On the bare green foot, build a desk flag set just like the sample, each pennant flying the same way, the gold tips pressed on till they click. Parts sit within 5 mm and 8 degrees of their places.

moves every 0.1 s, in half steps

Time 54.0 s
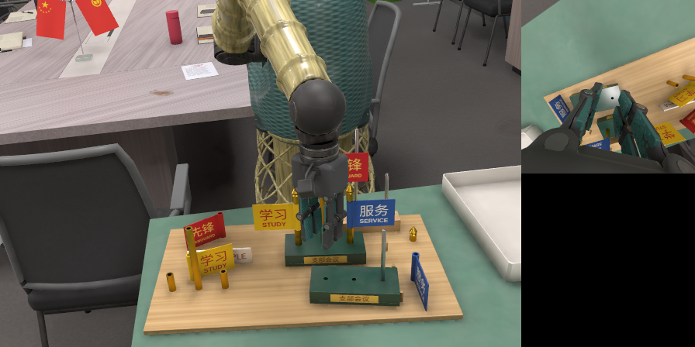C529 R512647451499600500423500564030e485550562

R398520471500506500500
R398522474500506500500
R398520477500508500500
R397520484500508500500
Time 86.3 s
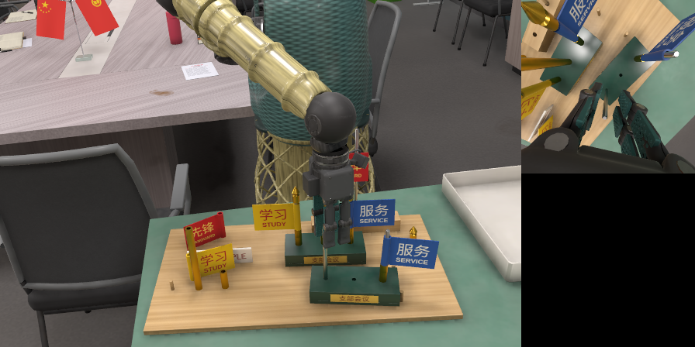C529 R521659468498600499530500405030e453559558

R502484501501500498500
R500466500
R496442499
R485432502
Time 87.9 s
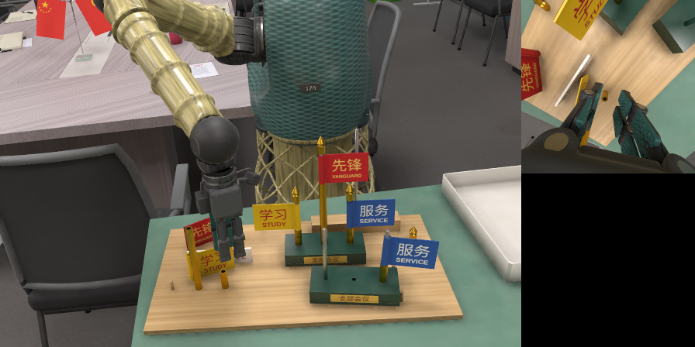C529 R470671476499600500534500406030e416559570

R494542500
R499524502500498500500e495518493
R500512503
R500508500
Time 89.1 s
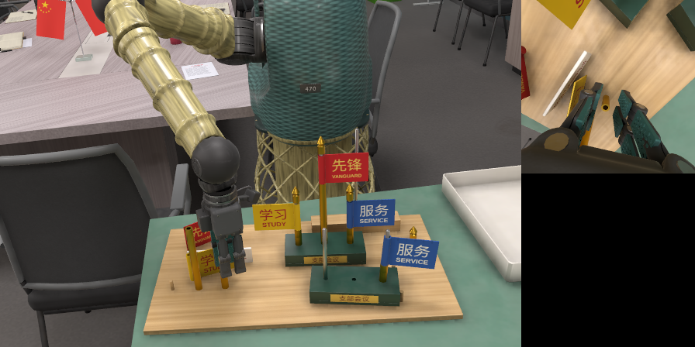C529 R470680476499600500534500406030e416564568

R500526500
R500520500
R500512500
hold
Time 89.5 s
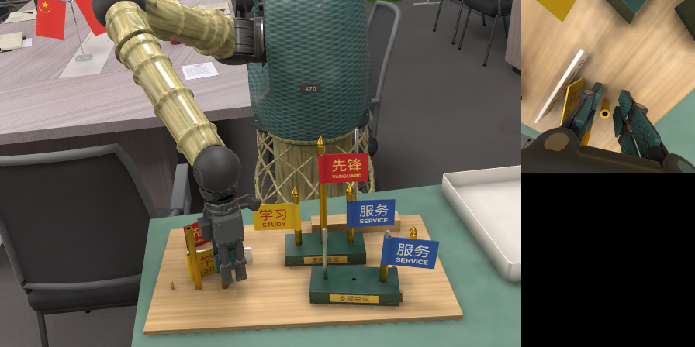C529 R470684476499600500534501406030e417566566

R500500500
hold
hold
R502500501500500500470
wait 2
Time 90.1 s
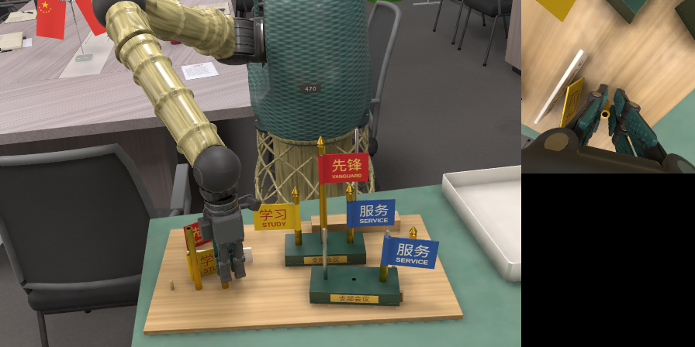C529 R470684476499600500534500406013e417566566

hold
hold
hold
R500492500
R500480500
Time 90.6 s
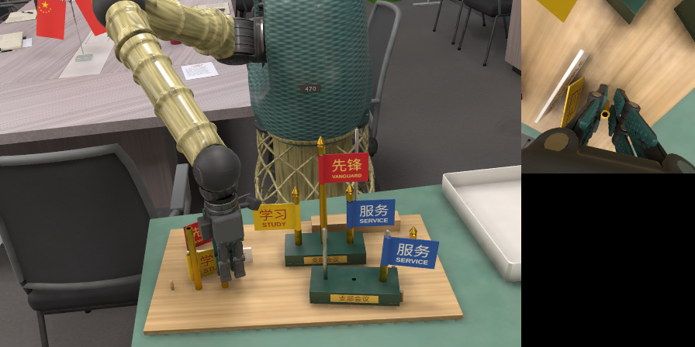C529 R469683476499600500535500406013e417566566

R500466500
R502456501
R504444501e495478514
R511428499e497474516
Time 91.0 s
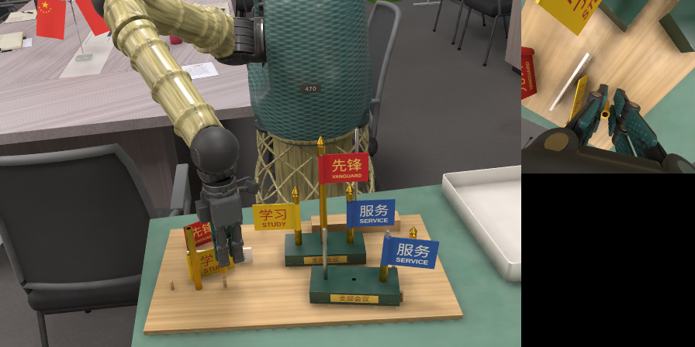C529 R470672476499600500534500406013e416561569

R528422498
R553428494
R575434491
R589442490
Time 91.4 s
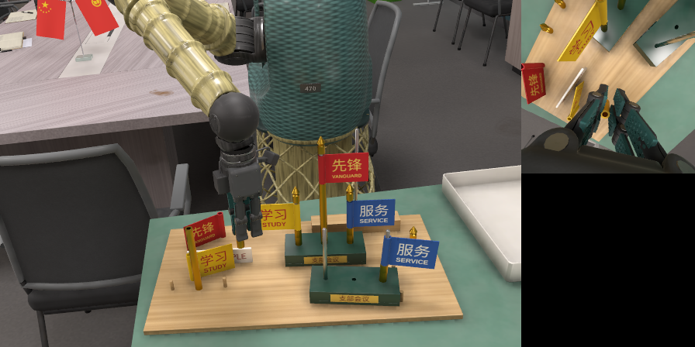C529 R483656475499600500534500406013e422555570

R591444490e560482486
R590444489e559486485
R591444487e563486486
R593446488e566488486
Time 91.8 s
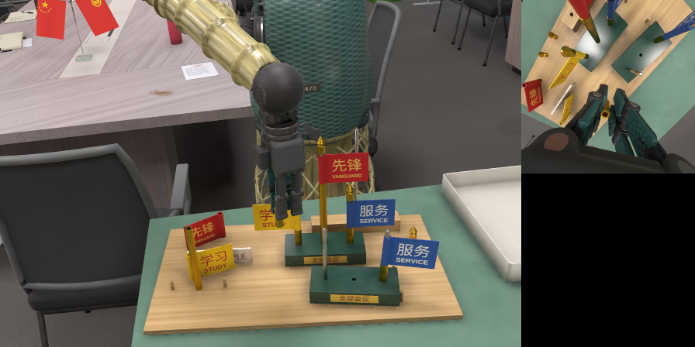C529 R503644472499600500534501406013e436551567

R591454490e567492487
R590464489e566496486
R573486490e556504485
R548510494e536510486
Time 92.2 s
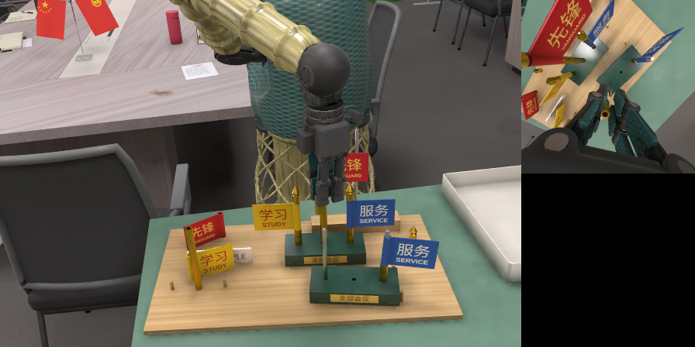C529 R520639470499600500534501406013e450550563

R524522497
R508518499
R502514501
R500508500
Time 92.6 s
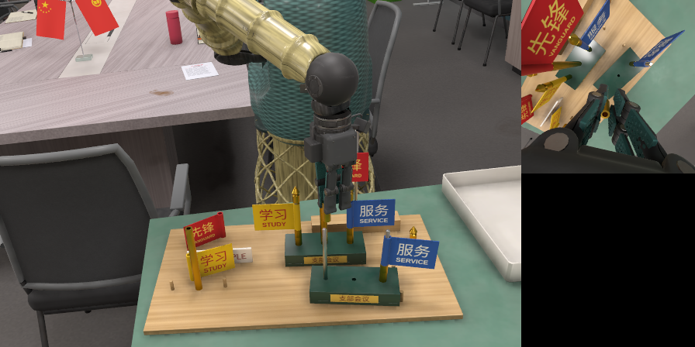C529 R522643469499600500534500406013e453552562

R500506500
hold
hold
hold
R495504496
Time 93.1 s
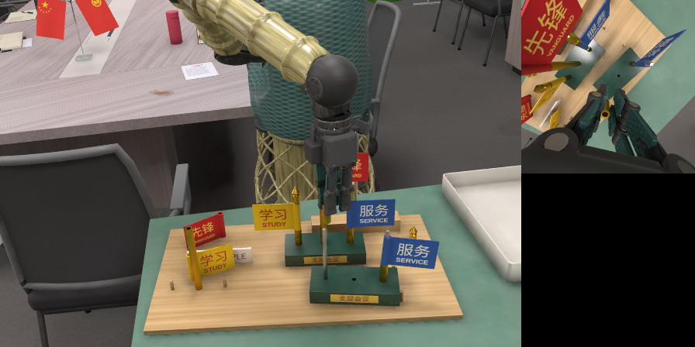C529 R522643469499600500534500406013e453552562

R491508492
R492510493
R497508497
R500506500
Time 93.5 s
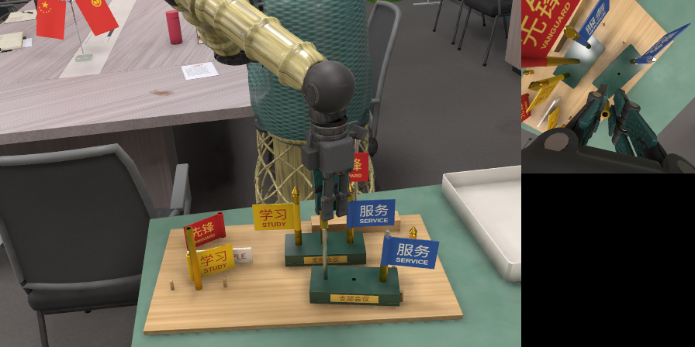C529 R521645468499600500534500406013e452554561

R500506500
R500508500
R500508500
R500506500
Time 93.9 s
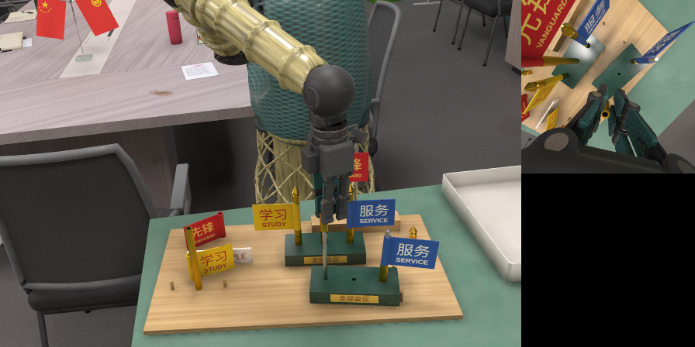C529 R521647468499600500534500406013e452554561

hold
hold
hold
R502508501
R502522501
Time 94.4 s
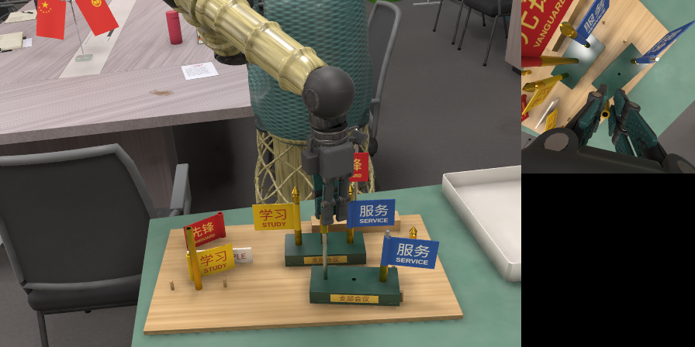C529 R521648468499600500534500406013e452555560

R500544500
R498562499e498528485
R500578500e499536480
R500584500e502538480
